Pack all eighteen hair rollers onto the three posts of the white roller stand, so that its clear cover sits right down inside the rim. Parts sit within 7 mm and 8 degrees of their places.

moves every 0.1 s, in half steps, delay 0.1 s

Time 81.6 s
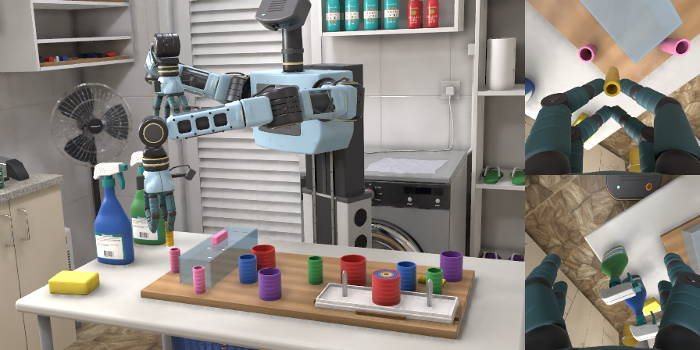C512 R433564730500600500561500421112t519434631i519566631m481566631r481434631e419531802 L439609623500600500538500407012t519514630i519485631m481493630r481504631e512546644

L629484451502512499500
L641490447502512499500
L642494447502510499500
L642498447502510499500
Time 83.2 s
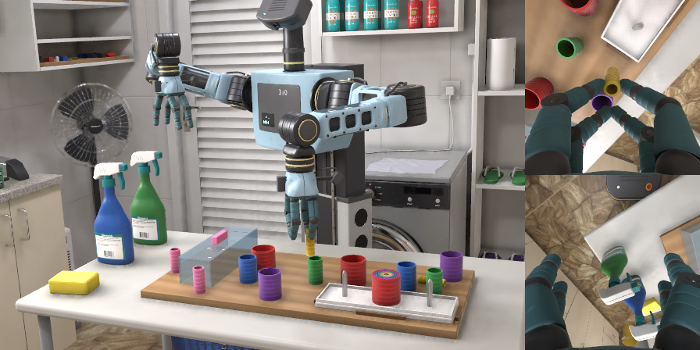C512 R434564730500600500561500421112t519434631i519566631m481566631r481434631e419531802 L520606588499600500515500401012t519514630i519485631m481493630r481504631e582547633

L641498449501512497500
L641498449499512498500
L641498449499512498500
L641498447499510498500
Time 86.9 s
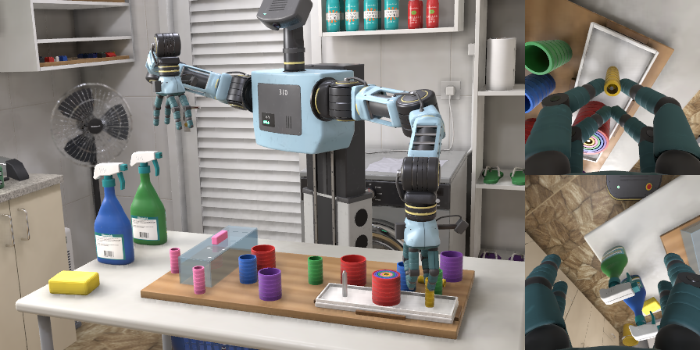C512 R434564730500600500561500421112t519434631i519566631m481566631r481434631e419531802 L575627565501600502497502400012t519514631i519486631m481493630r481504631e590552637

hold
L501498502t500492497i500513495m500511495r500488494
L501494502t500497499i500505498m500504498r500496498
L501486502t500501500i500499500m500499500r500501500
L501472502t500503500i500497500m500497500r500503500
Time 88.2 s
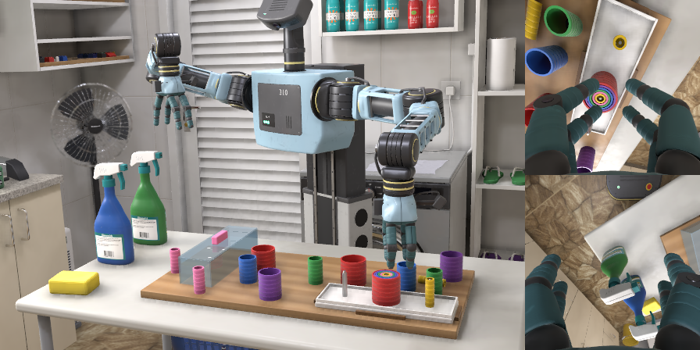C512 R434564730500600500561500421112t519434631i519566631m481566631r481434631e419531802 L563615569501600501493501400028t519522631i519478632m481479631r481521631e593550638

L354498548501512502500
L354498548501512502500
L354498548501512502500
Re499502498 L352498549501512502500e432490468
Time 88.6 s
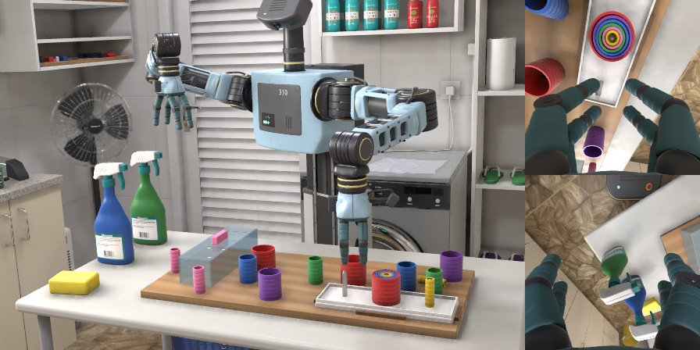C512 R434564730500600500561500421112t519434631i519566631m481566631r481434631e419531802 L541615576501600501487501401028t519522631i519478632m481479631r481521631e588550635

L352498549501512502500e424488469
L354498548498510501500e416486470
L356496548498510501500
L356498548498510501500
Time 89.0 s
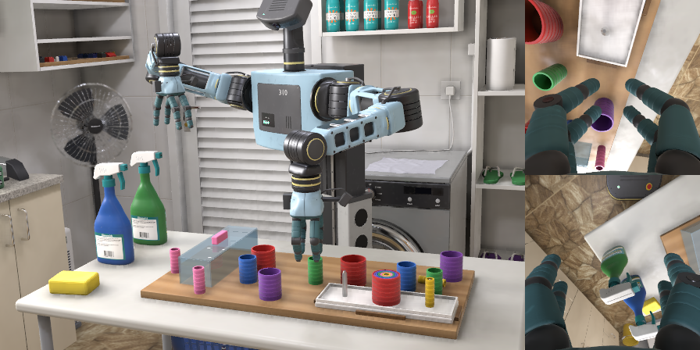C512 R434564730500600500561500421112t519434631i519566631m481566631r481434631e419531802 L518615584501600501481501402028t519522631i519478632m481479631r481522631e577549631

L354496548501512502500
L354498548501512502500
L354498548499512503500
L354498550499512503500
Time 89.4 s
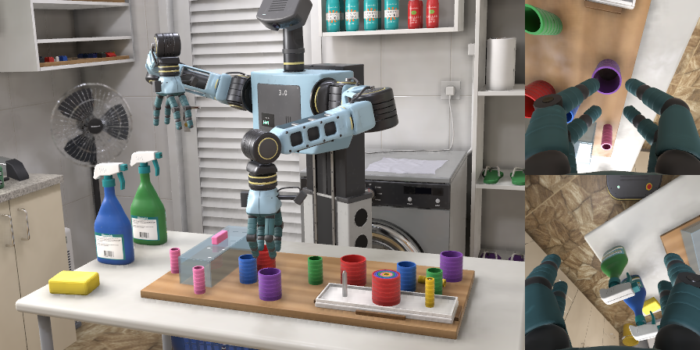C512 R434564730500600500561500421112t519434631i519566631m481566631r481434631e419531802 L496615591501600501475501403028t519522631i519478632m481479631r481522631e562548628

L354498550499512503500
L358502549499512503500
L375518543498512501500
L398536535498510501500
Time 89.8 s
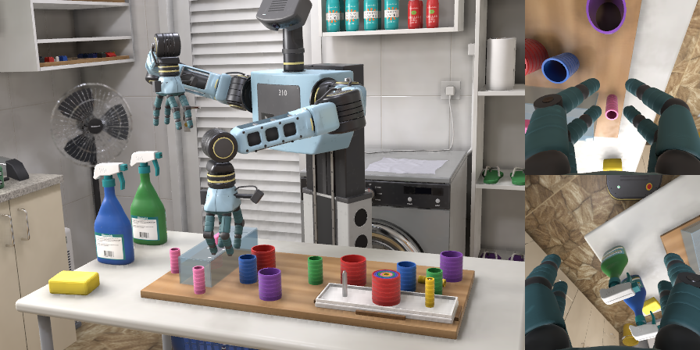C512 R434564730500600500561500421112t519434631i519566631m481566631r481434631e419531802 L474615598501600501469501405028t519522631i519478632m481479631r481522631e543548629

L434546523498510501500
L467546514499508503500
L489532506
hold
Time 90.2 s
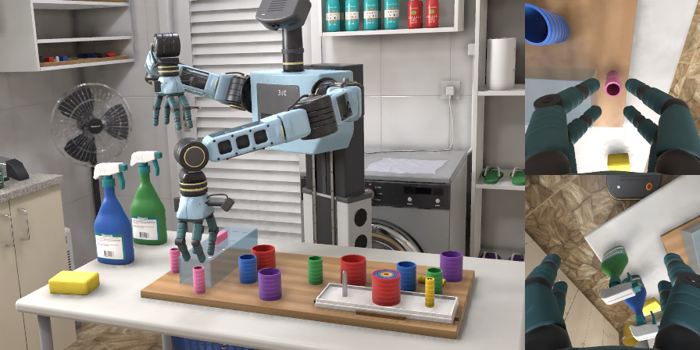C512 R433564730500600500561500421112t519434631i519566631m481566631r481434631e419531802 L461621603501600501464501407028t519522631i519478632m481479631r481522631e530552633

hold
hold
L501500502
hold
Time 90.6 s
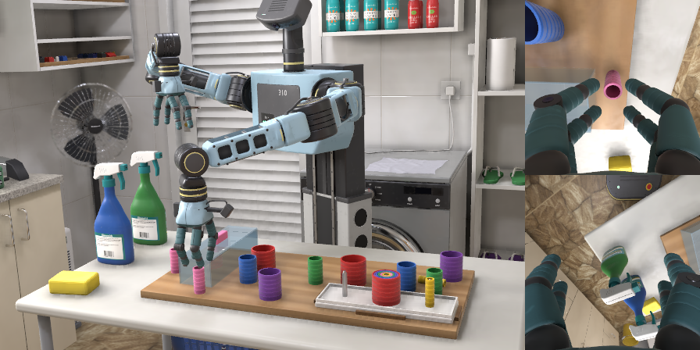C512 R434564730500600500561500421112t519434631i519566631m481566631r481434631e419531802 L460623603500600500463500407028t519522631i519478632m481479631r481522631e530553633

Lt500495500i500506500m500505500r500495500
L503500501
L503504501t500494500i500506500m500505500r500495500
L503518501t500494500i500506500m500505500r500495500
L503530501t500495500i500506500m500505500r500495500
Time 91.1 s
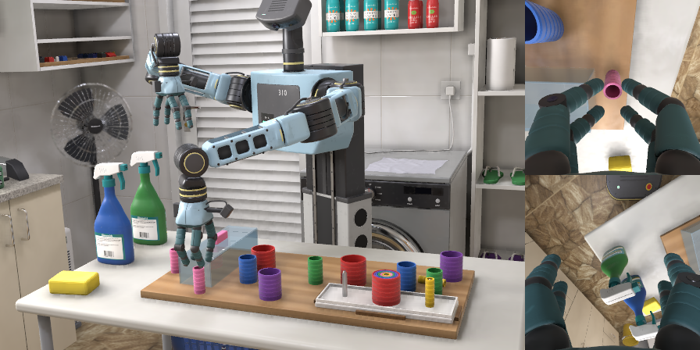C512 R434564730500600500561500421112t519434631i519566631m481566631r481434631e419531802 L460623603500600500463500407018t519517631i519483632m481483631r481517631e530553633

L503536501t500494500i500506500m500505500r500495500
L503534501t500494500i500506500m500505500r500495500
L503524501t500494500i500506500m500505500r500495500
Lt500494500i500506500m500505500r500495500
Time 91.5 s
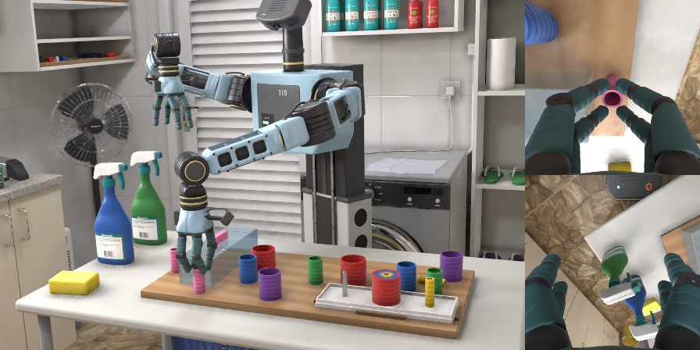C512 R434564730500600500561500421112t519434631i519566631m481566631r481434631e419531802 L460628603500600501463500407004t519510631i519490632m481488631r481512631e529555634

Lm500505500r500495500
Lm500502500r500495500
Lt500496498i500507497m500505498r500495498
Lt500493496i500513494m500509495r500491495
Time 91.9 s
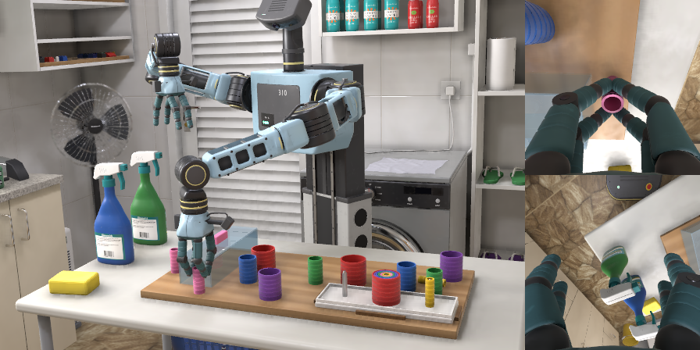C512 R434564730500600500561500421112t519434631i519566631m481566631r481434631e419531802 L460630603500600500463500407000t519506632i519493633m481492631r481507632e529556634

Lt500490495i500516492m500513494r500488494
L501494502t500489495i500518491m500515493r500486493
L501480504t500491496i500515493m500512495r500489495
L505460502i500514493m500511495r500490495
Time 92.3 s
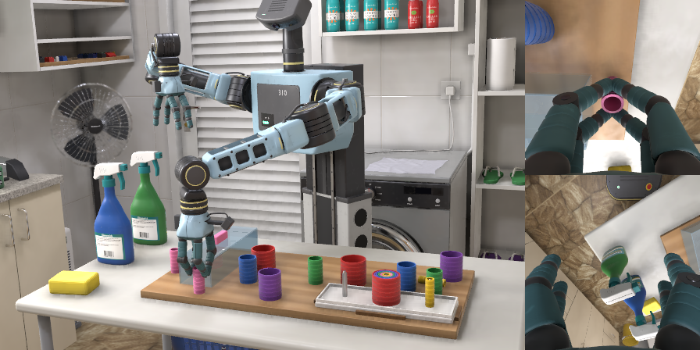C512 R434564730500600500561500421112t519434631i519566631m481566631r481434631e419531802 L460630603500600500463500407000t519505631i519494632m481494630r481506630e529556634

L515430499
L530404494500502500500
L558396484i500515493r500489495
L585400477500504500500t499490496i500516492m500513494r500487494e579450477
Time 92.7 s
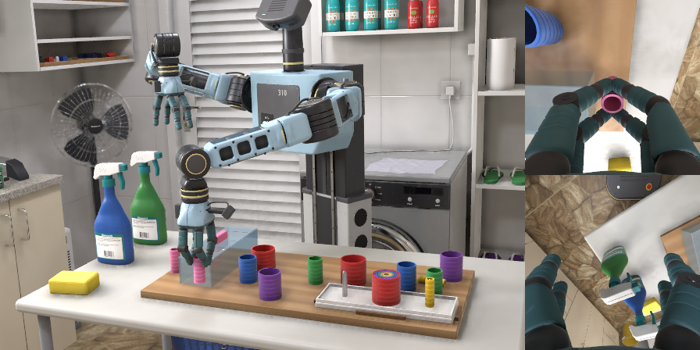C512 R434564730500600500561500421112t519434631i519566631m481566631r481434631e419531802 L462622603500600500463500407000t519505631i519494632m481494631r481506630e532552632

L612422470t499489495i500518491m500515493r500486493
L630444466t499488494i500519490m500515492r500485492
L642466464501502497500
L646482463501502497500
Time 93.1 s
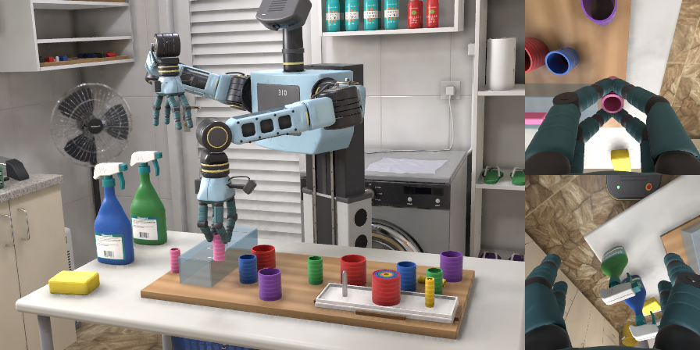C512 R434564730500600500561500421112t519434631i519566631m481566631r481434631e419531802 L476608598499600499461499408000t519505631i519494632m481494631r481506630e547545628

L647492460501504497500
L647496460
L649498459
L650498461500502500500
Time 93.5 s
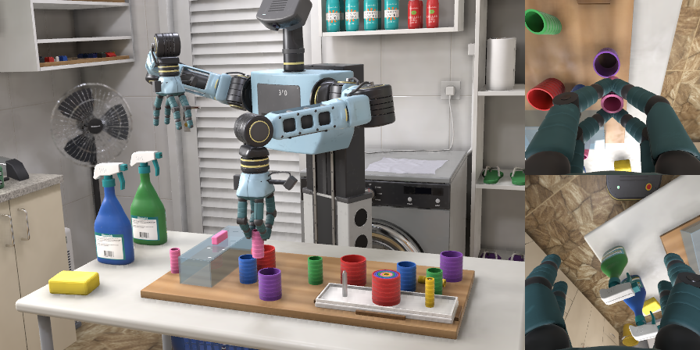C512 R434564730500600500561500421112t519434631i519566631m481566631r481434631e419531802 L497606591500600500460499408000t519505631i519494632m481494630r481506630e565546628

L648500462500502500500
L648500462500504500500
L648500462
L648498462t500492496i500514493m500510495r500490495
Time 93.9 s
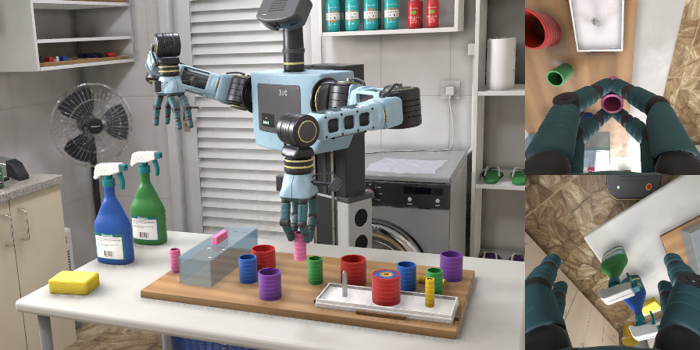C512 R434564730500600500561500421112t519434631i519566631m481566631r481434631e419531802 L520606584499600500459499409000t519505631i519494632m481494630r481506630e580548632

L648498462501502497500t500491495i500515492m500512494r500488494
L645498461t500492496i500514493m500510495r500490495
L648498462499502498500t500490495i500515492m500512494r500488494
L648498462499502498500t500489495i500517491m500514493r500487493
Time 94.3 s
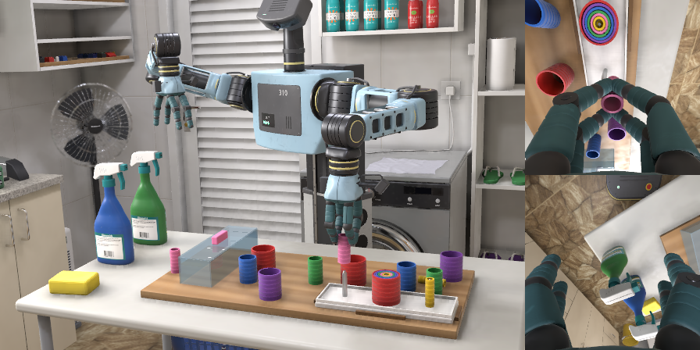C512 R434564730500600500561500421112t519434631i519566631m481566631r481434631e419531802 L542606577499600500458500409000t519505631i519494632m481494631r481506630e590549637

L648500462t500488494i500518490m500515492r500485492
L643502461499504498500
L630508466
L612514470
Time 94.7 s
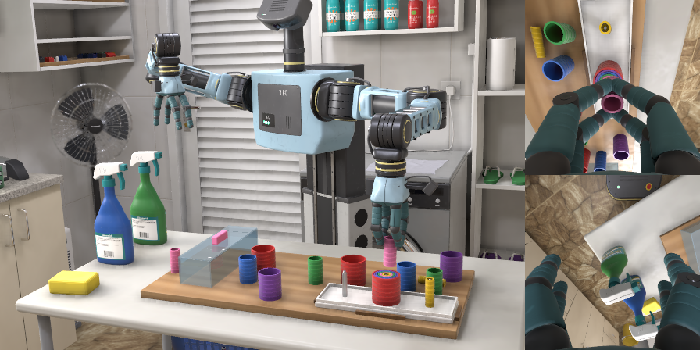C512 R434563730500600500561500421112t519434631i519566631m481566631r481434631e419531802 L564607570499600501457500410000t519505631i519494632m481494630r481505630e596550640

L582518480497502499500
L553518488
L528514495
Lt500492496i500514493m500510495r500490495
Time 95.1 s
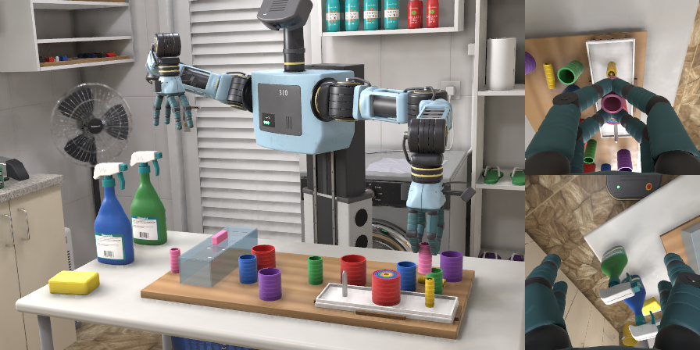C512 R434564730500600500561500421112t519434631i519566631m481566631r481434631e419531802 L579609566499600501455500411000t519505631i519494632m481494630r481505630e596550640

hold
hold
hold
L499502503501500497500
L498508505502500495500
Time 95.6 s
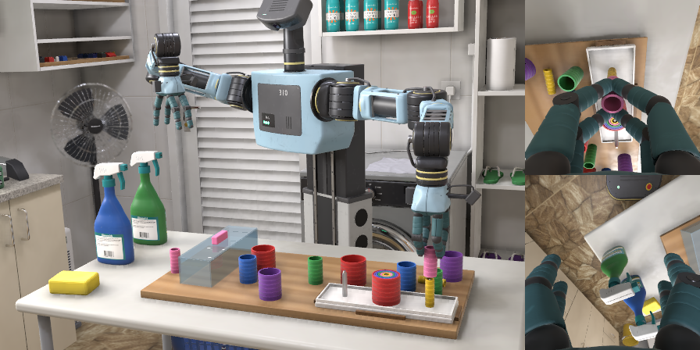C512 R434564730500600500561500421112t519434631i519566631m481566631r481434631e419531802 L580611565500600500455500411000t519505631i519494632m481494631r481506630e596550640

L498518505
L499526504
L499538503
L499550503
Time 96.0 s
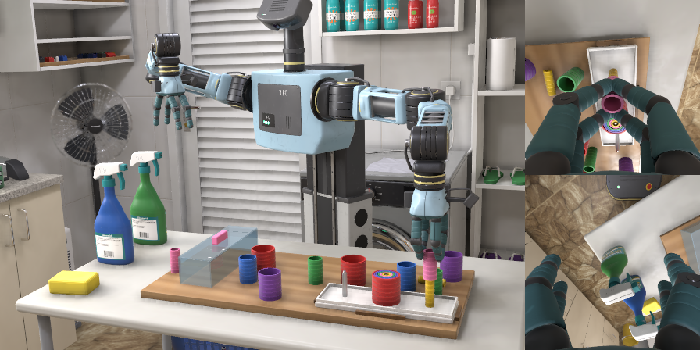C512 R434564730500600500561500421112t519434631i519566631m481566631r481434631e419531802 L580613565502600501455502411000t519505631i519494632m481494631r481506630e595551640

L499560503
L501564504t499491496m500511495r500489495
L501554504t499490496i500516492m500513494r500487494
L501540504t500489495i500517491m500514493r500486493
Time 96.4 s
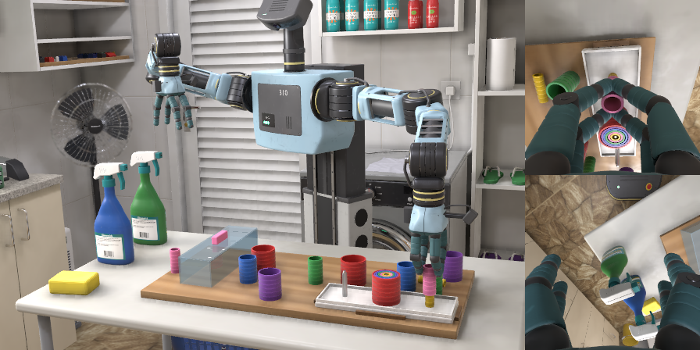C512 R434564730500600500561500421112t519434631i519566631m481566631r481434631e419531802 L580622565502600501455502411000t519505631i519494632m481494631r481506630e593551639

Lt500488494i500518490m500515492r500485492
L501510502t500490495i500516492m500513494r500487494
Lt500491496i500514493m500510495r500490495
hold
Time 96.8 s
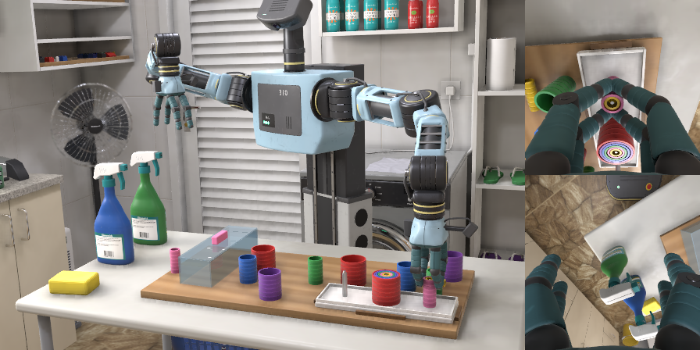C512 R434564730500600500561500421112t519434631i519566631m481566631r481434631e419531802 L580627565502600501455502411000t519505631i519494632m481494630r481505630e592552638

hold
Lt500492496i500513493
Lt500499498i500505496m500503497r500497497
Lt499511500i500491499m500490500r500510500
Lt499520501i500481500m500481501r500519501
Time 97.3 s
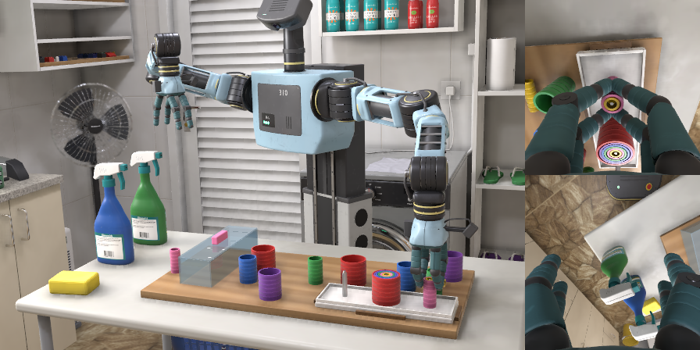C512 R434564730500600500561500421112t519434631i519566631m481566631r481434631e419531802 L580627565502600501455502411000t519506631i519494631m481493630r481506630e592552638

L499498504t500519500i500480500m500481501r500520501
Lt500512500i500484500m500485501r500514501
Li500493500m500493500
hold
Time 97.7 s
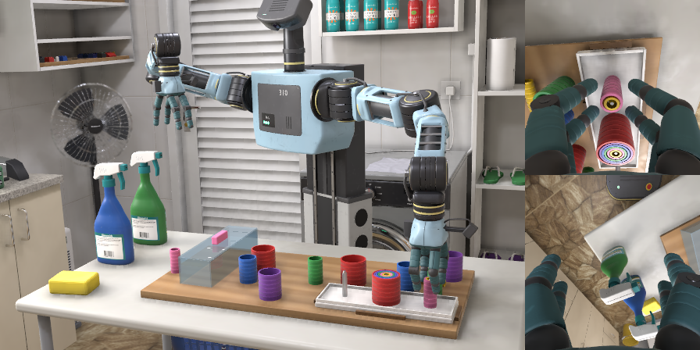C512 R434564730500600500561500421112t519434631i519566631m481566631r481434631e419531802 L580627565502600501455502411035t519526631i519474631m481475631r481525631e592552638

L501496502
L501484502
L501472502
L501454504m500501500
L503444508
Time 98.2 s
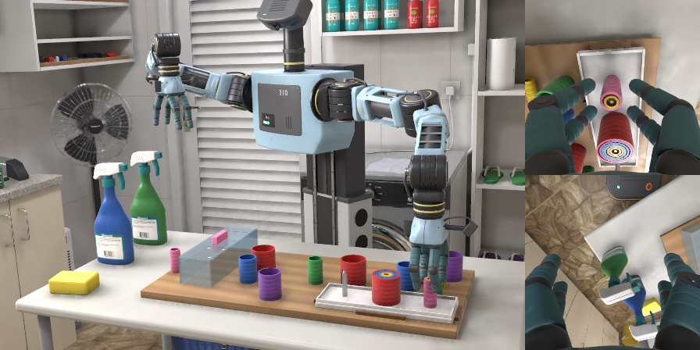C512 R434564730500600500561500421112t519434631i519566631m481566631r481434631e419531802 L580626565502600501455502411037t518526631i519473631m481473631r481526631e592552638

L510440528501504502500
L517444555501506502500
L528462581499508503500
L534482598499508503500e584506585
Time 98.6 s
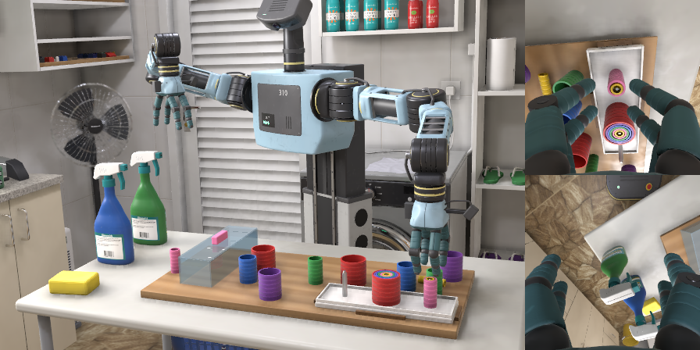C512 R434564730500600500561500421112t519434631i519566631m481566631r481434631e419531802 L581618568502600501454502411037t518526631i519473631m481474631r481526631e598551642

L534514594499508503500e572508581
L527538579501510502500e552508565
L516546554e527510535
L509542531503506501500e513506519
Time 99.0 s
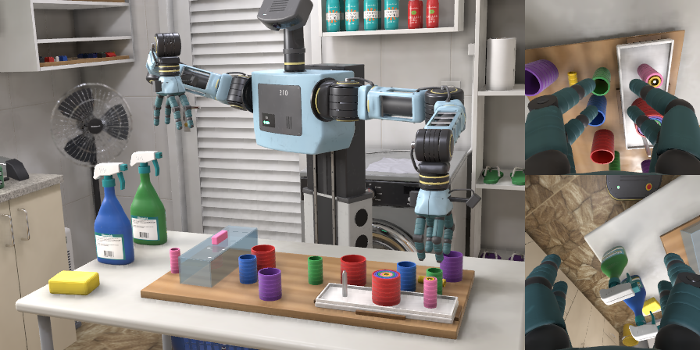C512 R434563730500600500561500421112t519434631i519566631m481566631r481434631e419531802 L586617581501600499450500413037t518526631i519473631m481474631r481526631e610552653

L503528516501504502500
hold
hold
L501500504
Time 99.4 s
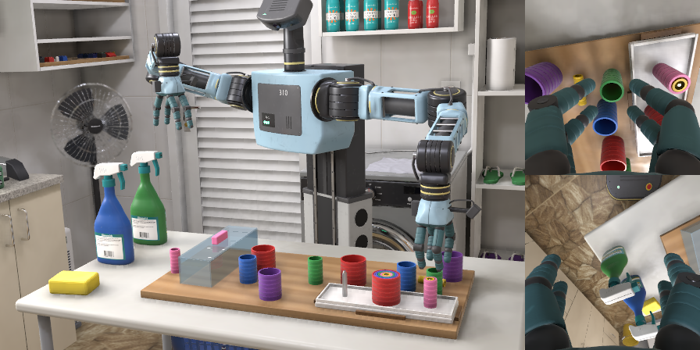C512 R434564730500600500561500421112t519434631i519566631m481566631r481434631e419531802 L587623585500600500448500415037t518526631i519473631m481474631r481526631e612552656

hold
hold
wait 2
L501514502t500495500i500505500m500505500r500494500
L499530503
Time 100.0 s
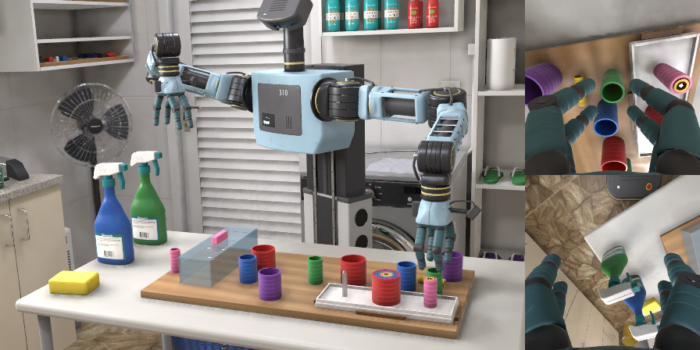C512 R434564730500600500561500421112t519434631i519566631m481566631r481434631e419531802 L587623585500600500447500415037t518526631i519473631m481474631r481526631e612552656

L499538503t500495500i500505500m500505500
L499536503t500495500i500505500m500505500r500494500
L501524504t500495500i500505500m500505500r500494500
Lt500495500i500505500m500505500r500494500
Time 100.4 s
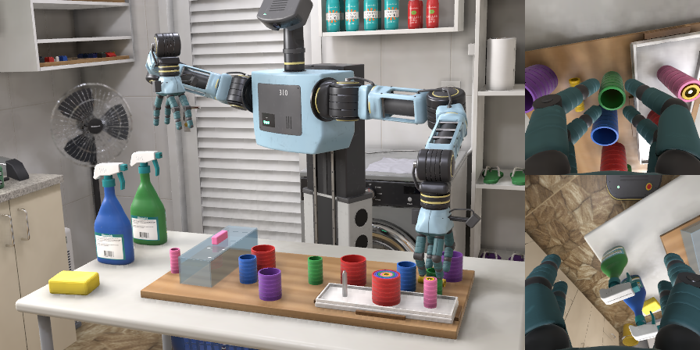C512 R434564730500600500561500421112t519434631i519566631m481566631r481434631e419531802 L587628585500600500447500415025t518520631i519479631m481479631r481520631e611552655

Lt500495500i500505500m500505500r500494500
Lt500495500i500505500m500505500r500494500
Lt500495500i500505500m500505500r500494500
L501494502t500499499i500503499m500503499r500497499
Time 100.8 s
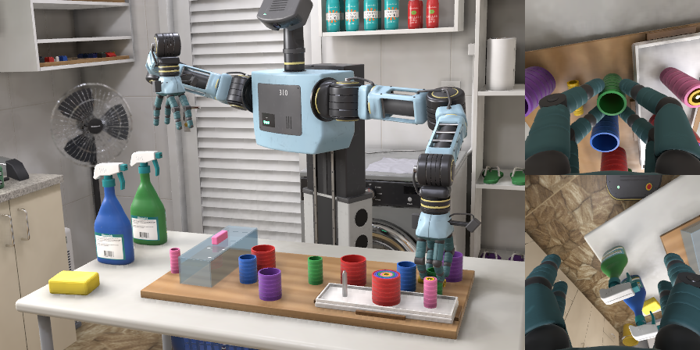C512 R434564730500600500561500421112t519434631i519566631m481566631r481434631e419531802 L587630585500600500447500415014t518515631i519484631m481484631r481514632e611552655

L501482502t500495498i500509496m500509496r500491496
L501466502t500491496i500515493m500515493r500485493
L500440500500502500500t500490496i500516493m500517493r500483492
L496416495500504500500m500515494
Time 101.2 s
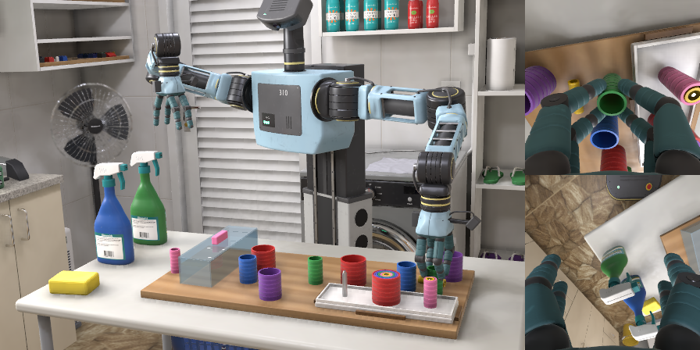C512 R434564730500600500561500421112t519434631i519566631m481566631r481434631e419531802 L587628585500600500447500415011t519513631i519486631m481487631r481512631e611552655

L492398482500506500500m500513494r500486493
L486394467500508500500m500510495r500488494e481498475
L478412442502508499500m500508496r500490495
L471436421502508499500
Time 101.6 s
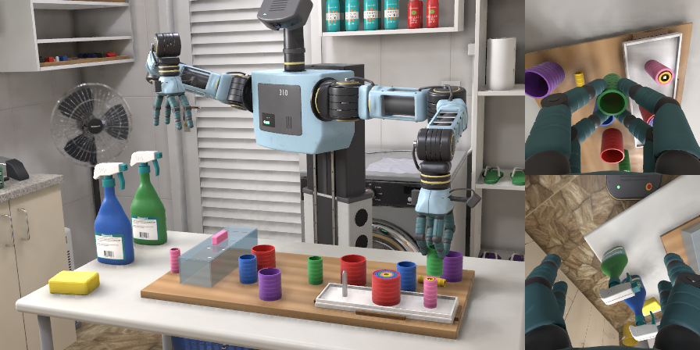C512 R434563730500600500561500421112t519434631i519566631m481566631r481434631e419531802 L586615582500600499445500416010t519513630i519486631m481490629r481509630e611551655

L468470412500508500500
L470496419500508500500
L478512442
L486518465497506499500
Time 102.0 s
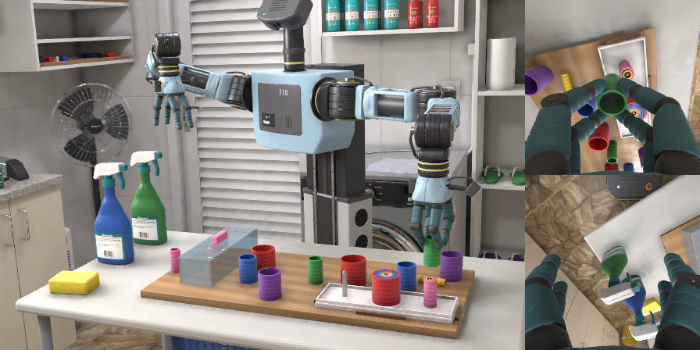C512 R434564730500600500561500421112t519434631i519566631m481566631r481434631e419531802 L582608570500600501442500419010t519513630i519486631m481490629r481509630e601550644

L495514485
hold
hold
hold
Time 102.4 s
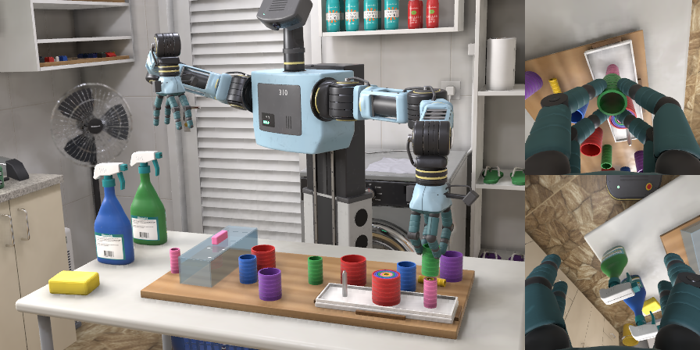C512 R434564730500600500561500421112t519434631i519566631m481566631r481434631e419531802 L580610565500600500440500420010t519513630i519486631m481490629r481509630e596550640

hold
L499504503497500497500
L497512503496500495500
L498520505496500493500
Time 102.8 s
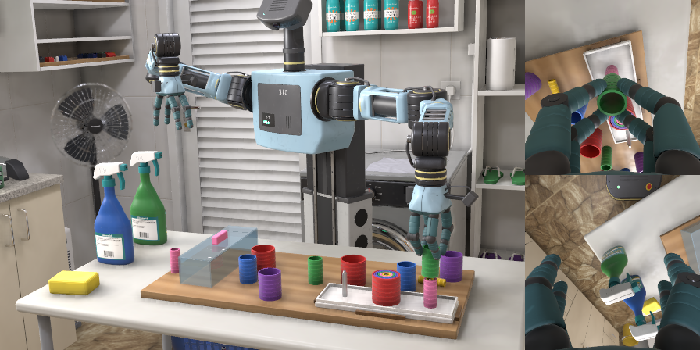C512 R434564730500600500561500421112t519434631i519566631m481566631r481434631e419531802 L580611565501600499440500420010t519513630i519486631m481490629r481509630e596550640

L499526504t499491496i501516493m501508497r501490496
L499538504
L501550502
L499560503
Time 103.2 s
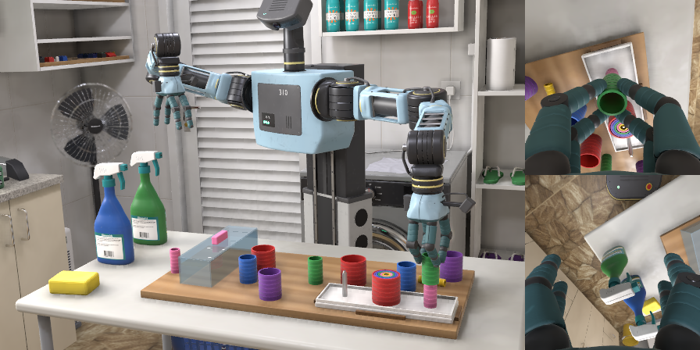C512 R434564730500600500561500421112t519434631i519566631m481566631r481434631e419531802 L580615565503600498440501420010t519512630i519486631m481490629r481509630e596550641

L499564503
L499554503
L499540504
L501522504
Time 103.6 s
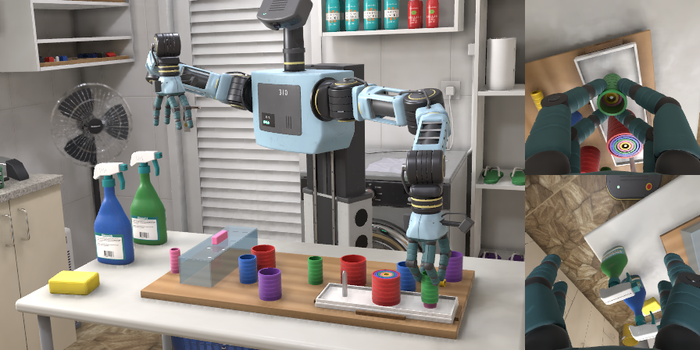C512 R434564730500600500561500421112t519434631i519566631m481566631r481434631e419531802 L580625565503600498440501420010t519512630i519486631m481490630r481509630e594551639

L501512504i501516493m501508497r501490496
Li501516493m501508497r501491496
Li501516493m501508497r501491496
Li501516493m501508497r501491496
Li501516493m501508497r501491496
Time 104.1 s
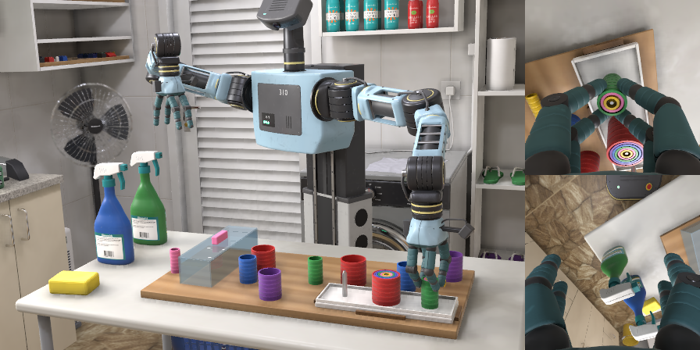C512 R434564730500600500561500421112t519434631i519566631m481566631r481434631e419531802 L580627565503600498440500420010t519512630i519486630m481490630r481509630e594552639

Lt499493497i501512495m501506498r501493497
L499498503t500498499i500504498m500502499r500498499
L499494503t500501500i500499500m500499500r500501500
L501484502t500503500i500497500m500497500r500503500
L501472502t500505500i500495500m500495500r500505500
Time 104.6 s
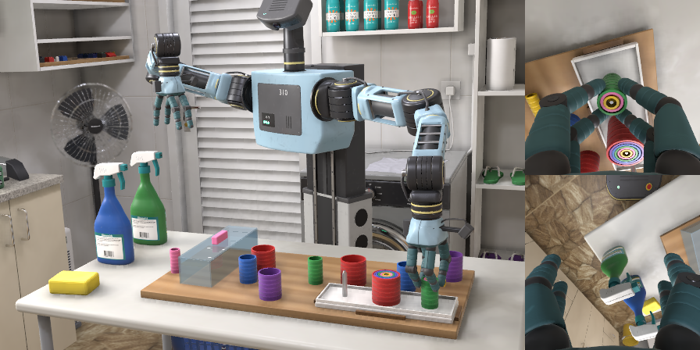C512 R434564730500600500561500421112t519434631i519566631m481566631r481434631e419531802 L580627565503600498440500420013t520514630i519484631m481489630r481510630e594552639

L501452504t499518500i500483500m500480501r500521500
L499436511t499521500i500480500m500476501r500526500
L492436545501502502500t499514500i500488500m500483500r500518500
L484446584501504502500t499504500i500496500m500493500r500507500e568498561
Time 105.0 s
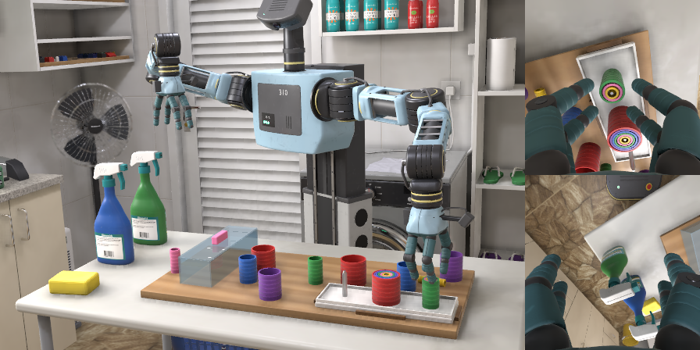C512 R434564730500600500561500421112t519434631i519566631m481566631r481434631e419531802 L579620566503600498440500420047t519532631i519469631m481471631r481529631e595551640

L478468622503508503500t500498500i500501500e583502581
L476486639503508503500e581506588
L477512635504510505500
L479534617506508504500
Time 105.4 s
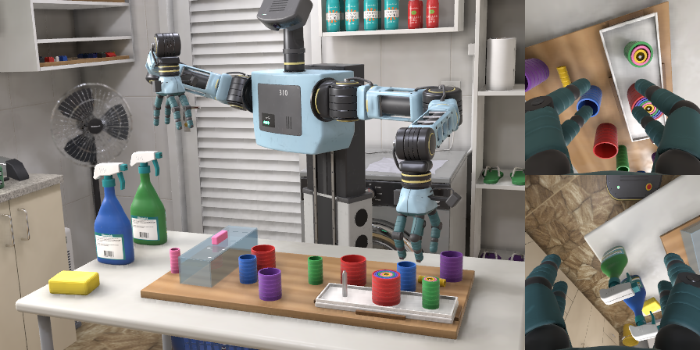C512 R434563730500600500561500421112t519434631i519566631m481566631r481434631e419531802 L577615582502600497437499422049t519532631i519467631m481467631r481533631e607551651

L484546584506508504500
L490546552
L496532527503504503500
hold
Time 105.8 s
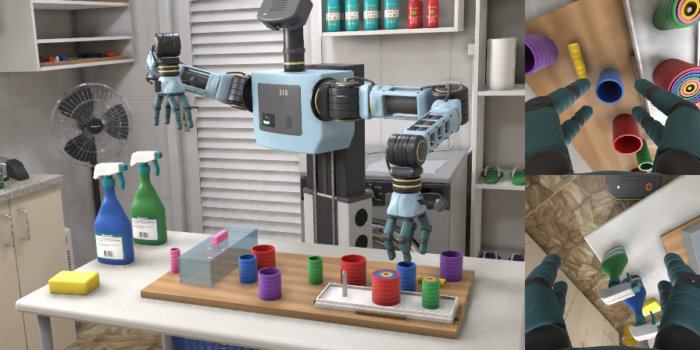C512 R434564730500600500561500421112t519434631i519566631m481566631r481434631e419531802 L575622595501600499434500425048t519532631i519468631m481468631r481532631e614551659

L500506506
hold
hold
hold
L499516504t500495500i500505500m500505500r500495500
